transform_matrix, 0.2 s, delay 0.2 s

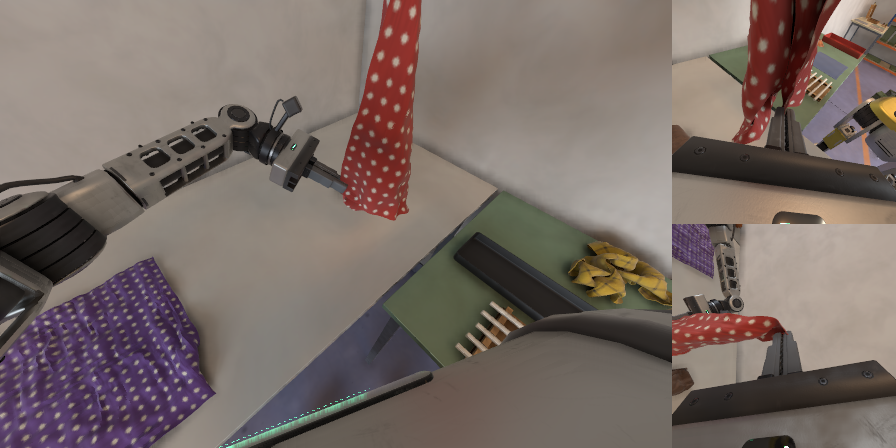R 421 -209 1403, 48 84 -27, 13 23 96, 2. L 430 -131 1042, -50 -76 -41, -84 55 0, 2. Base. Head -17 52. Camera 112 -22 1342, 59 -18 -78, -30 -96 0
right matrix: -0.867 0.134 0.479 0.421 0.498 0.229 0.837 -0.209 0.003 0.964 -0.265 1.403; gripper: 0.002
left matrix: -0.223 -0.837 -0.501 0.430 -0.340 0.548 -0.765 -0.131 0.914 0.000 -0.406 1.042; gripper: 0.002
base: 0.000 0.000 0.000
head: -0.301 0.900

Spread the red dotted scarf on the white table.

right matrix: -0.863 0.139 0.486 0.425 0.505 0.236 0.830 -0.206 0.001 0.962 -0.273 1.403; gripper: 0.003
left matrix: -0.222 -0.860 -0.460 0.430 -0.370 0.511 -0.776 -0.122 0.902 -0.002 -0.431 1.054; gripper: 0.000
